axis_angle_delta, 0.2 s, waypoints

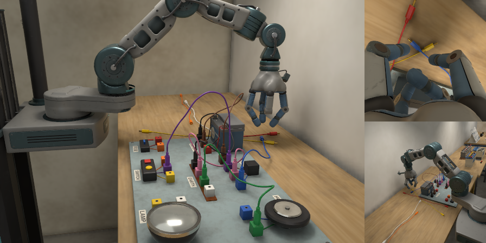R 671 -127 926, -3 -10 -99, -25 -96 11, 10, tips 0 -52 158, 22 0 158, 0 -23 109, -22 0 158. Base. Camera 250 -1026 1247, 16 93 -32, 99 -17 1

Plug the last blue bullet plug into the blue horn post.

position: 0.0 0.0 -0.6; rotation: 0.70 -0.11 -0.71 0.7; gripper: 1.0; thumb: 0.0 0.0 0.0; index: 0.0 0.0 0.0; middle: 0.0 0.0 0.0; ring: 0.0 0.0 0.0
base: 0.0 0.0 0.0
